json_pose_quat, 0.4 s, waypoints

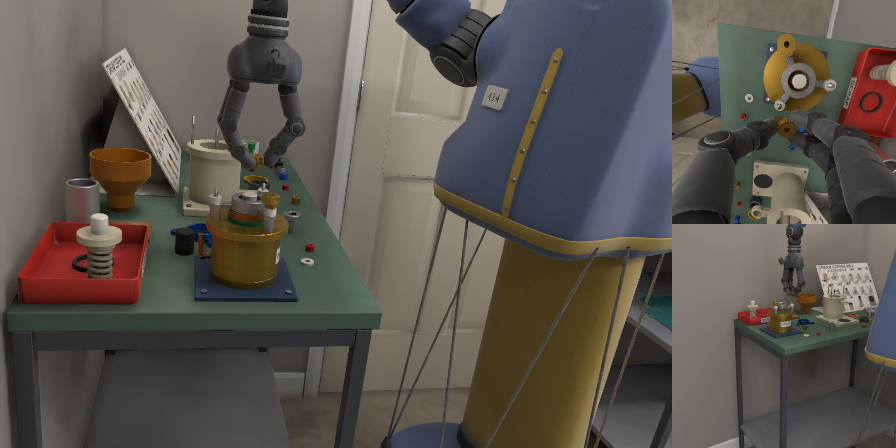R 633 -68 189, -1 0 -100, 97 -25 -1, 12, tips 0 -17 176, 15 17 178, -15 17 178. Camera 1015 742 400, -53 -78 -33, -85 52 13
{"arm": {"position": [0.633, -0.068, 0.189], "rotation": [0.003, -0.791, -0.612, 0.006], "gripper": 0.012, "thumb": [0.000, -0.017, 0.176], "index": [0.015, 0.017, 0.178], "middle": [-0.015, 0.017, 0.178]}}

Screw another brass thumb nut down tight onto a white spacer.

{"arm": {"position": [0.705, -0.035, 0.186], "rotation": [0.001, -0.780, -0.626, 0.004], "gripper": 0.000, "thumb": [0.000, -0.006, 0.171], "index": [0.015, 0.006, 0.174], "middle": [-0.015, 0.008, 0.174]}}
